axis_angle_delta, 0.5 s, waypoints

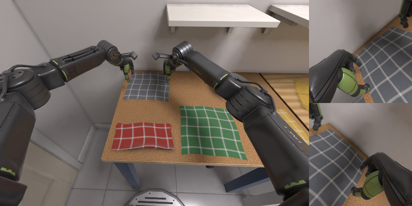R 689 -40 873, -1 8 -100, 98 18 0, 35, tips 15 12 124, 15 81 125, 7 43 74, -9 40 66, -21 39 60. L 688 160 874, 0 -9 -100, -99 17 -1, 35, tips 15 -12 124, 15 -81 125, 6 -44 74, -10 -40 66, -21 -39 59. Base. Head 2 48. Camera 100 4 1308, 67 2 -74, 3 -100 0

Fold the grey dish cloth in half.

right position: 0.8 -0.1 -5.6; rotation: 0.24 0.94 -0.23 0.3; thumb: 0.0 0.0 0.0; middle: 0.0 0.0 0.0; ring: 0.0 0.0 -0.1; little: 0.0 0.0 0.0
left position: 1.7 -0.2 -5.6; rotation: 0.08 0.98 -0.18 0.3; gripper: 3.5; thumb: 0.0 0.0 0.0; index: 0.0 0.0 0.0; middle: 0.0 0.0 0.0; little: 0.0 0.0 0.0
base: 0.0 0.0 0.0
head: -0.1 -0.2
